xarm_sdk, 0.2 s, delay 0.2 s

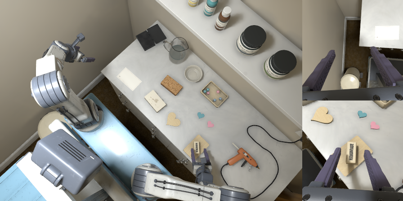R 543 -273 84, 49 48 -73, 70 -71 0, 52. L 467 423 277, 37 13 -92, 15 -99 -8, 80. Camera 355 -146 1414, 15 17 -97, 71 -70 -1
right.set_servo_cartesian([543.3, -272.7, 83.7, 179.7, -43.1, 44.8])
right.set_gripper_position(551)
left.set_servo_cartesian([466.8, 423.2, 277.0, -174.8, -22.3, 6.4])
left.set_gripper_position(850)

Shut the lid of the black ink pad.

right.set_servo_cartesian([512.3, -303.1, 171.2, 179.9, -43.1, 44.8])
left.set_servo_cartesian([466.6, 423.4, 277.2, -174.8, -22.3, 6.4])
